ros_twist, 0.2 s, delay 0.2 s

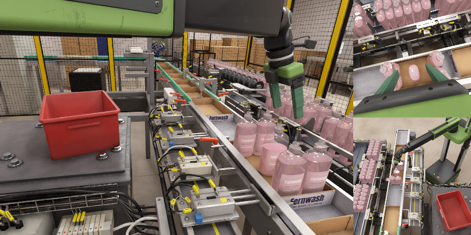R 960 -144 233, 25 -26 -93, -71 -71 0, 85. Camera 265 -194 425, 78 51 -36, 55 -83 3

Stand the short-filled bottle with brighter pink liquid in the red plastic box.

twist: {linear: {x: 0.000, y: 0.002, z: -0.101}, angular: {x: 0.01, y: 0.01, z: 0.00}}
gripper: {position: 0.085}
